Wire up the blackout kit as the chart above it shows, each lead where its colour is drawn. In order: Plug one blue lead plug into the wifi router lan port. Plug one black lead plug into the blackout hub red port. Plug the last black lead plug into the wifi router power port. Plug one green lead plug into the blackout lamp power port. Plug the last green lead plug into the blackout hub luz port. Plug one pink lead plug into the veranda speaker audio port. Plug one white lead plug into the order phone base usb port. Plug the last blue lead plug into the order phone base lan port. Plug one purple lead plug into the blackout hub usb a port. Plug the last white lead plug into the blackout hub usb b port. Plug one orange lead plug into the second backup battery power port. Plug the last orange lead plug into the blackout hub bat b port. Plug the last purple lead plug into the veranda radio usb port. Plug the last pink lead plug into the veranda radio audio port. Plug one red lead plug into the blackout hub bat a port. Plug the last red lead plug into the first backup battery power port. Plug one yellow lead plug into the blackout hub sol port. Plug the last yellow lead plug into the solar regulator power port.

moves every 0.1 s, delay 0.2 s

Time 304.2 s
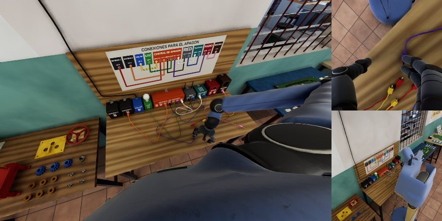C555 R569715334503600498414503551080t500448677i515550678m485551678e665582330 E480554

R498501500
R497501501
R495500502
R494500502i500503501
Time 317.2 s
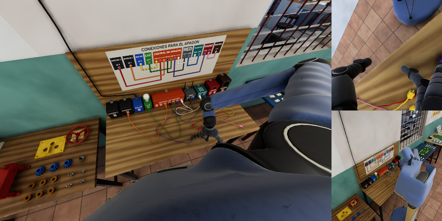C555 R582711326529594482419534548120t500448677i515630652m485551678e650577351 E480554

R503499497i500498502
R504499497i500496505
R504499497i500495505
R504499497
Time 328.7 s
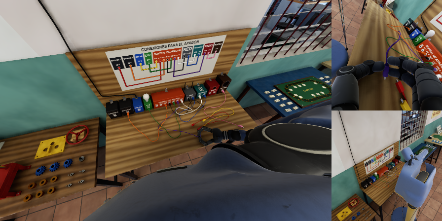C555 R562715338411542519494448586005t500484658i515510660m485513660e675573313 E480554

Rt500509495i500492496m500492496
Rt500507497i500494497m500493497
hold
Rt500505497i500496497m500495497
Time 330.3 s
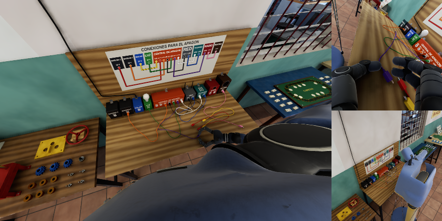C555 R563715338411539522499449586025t500476659i515523660m485523660e675574313 E480554

R512492492
R518488491
R522485490
R515487493501497497500
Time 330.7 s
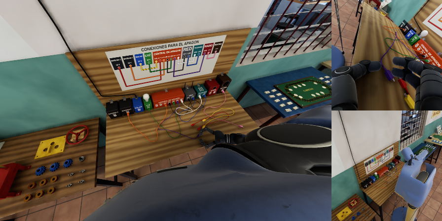C555 R567713335411539522499449586025t500476659i515523660m485523660e677570309 E480554

R504491498502492492500
R496492501503488487500
R494491501503486484500
R493490500503485482500
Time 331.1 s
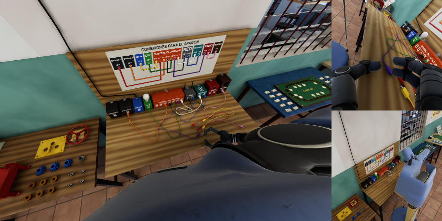C555 R571709333413546517489447584025t500476659i515523660m485523660e680561303 E480554

R493490500503485481500
R493492500503485481500
R493494500503486480500
R492496500503487479500
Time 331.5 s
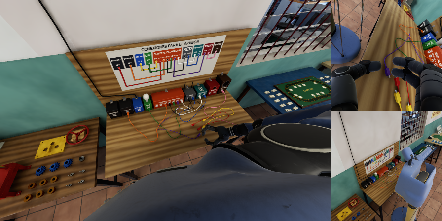C555 R569706333427568501455451575025t500476659i515523660m485523660e682554298 E480554

R492498500503487479500
R492501499503488479500
R492503499504489479500
R492505499504491479500
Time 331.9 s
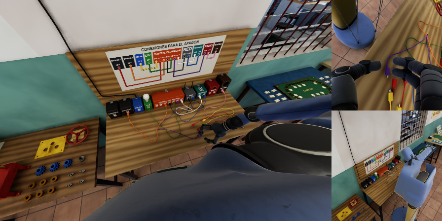C555 R568706333447585494433463564025t500476659i515523660m485523660e681556303 E480554

R492506499504491479500
R491507499505492479500
R492508499505493479500e471534549
R492507499505494481500
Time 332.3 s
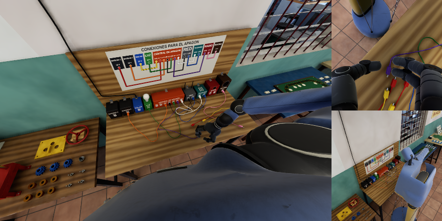C555 R566709333474596494417481552025t500476659i515523660m485523660e674567317 E480554

R494505500504496485500
R496503499503498490500
hold
hold
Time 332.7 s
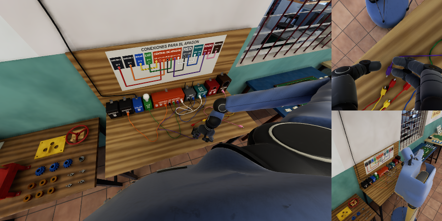C555 R564712333498600500411499546025t500476659i515523660m485523660e664578332 E480554

R499504509500507499500
R499510519500515499500
R500514520500516499500
R500516516500513500500
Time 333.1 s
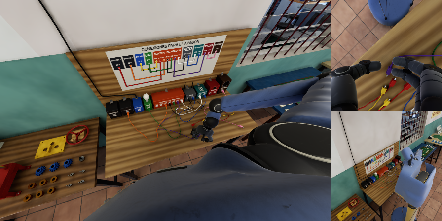C555 R564713336500600500414500552025t500476659i515523660m485523660e661580335 E480554

R500516509500507500500
R500514502
R499511498501500500500
R499509498
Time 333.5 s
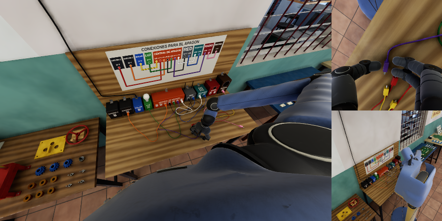C555 R564721342500600499423501564025t500476659i515523660m485523660e660583336 E480554

R499505499
hold
hold
Rt500506501i500496501m500496501
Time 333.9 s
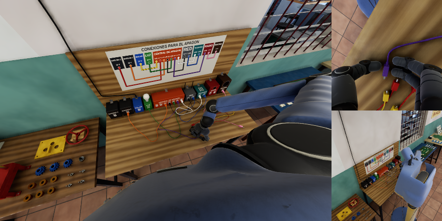C555 R564724342500600500423500564024t500476658i515522659m485522659e659584337 E480554

hold
Ri500496501m500496501
Rt500503500i500495500m500495500
Ri500495500m500495500
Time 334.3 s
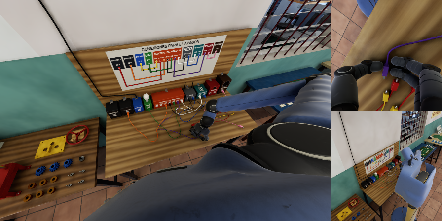C555 R564724342500600500423500564015t500481658i515519660m485518660e659584337 E480554

Rt500502500i500495500m500495500
Rt500503501i500496501m500496501
Rt500498501i500496501m500501501
Ri500496501
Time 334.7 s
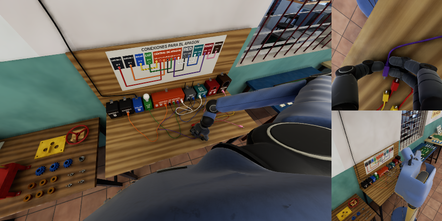C555 R564724342500600500423500564008t500483658i515514660m485514660e659584337 E480554

Ri500495500
Ri500495500
Rt500502500i500499500m500499500
Rt500507497i500497498m500495498
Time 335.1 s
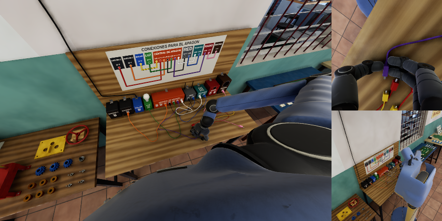C555 R564724342500600500424500564009t500481658i515510660m485514659e660584337 E480554

Rt500511495i500494496m500492496
Ri500492496m500492496
Rt500509496m500492497
hold
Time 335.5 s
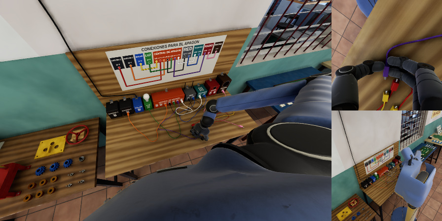C555 R564724342500600500423500564006t500484657i515510659m485514659e659584337 E480554

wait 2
R500493498500501501500
R501485498500503504500
R501483499501508510500i500493497
R502487500502513515500t500508496i500494497m500493497
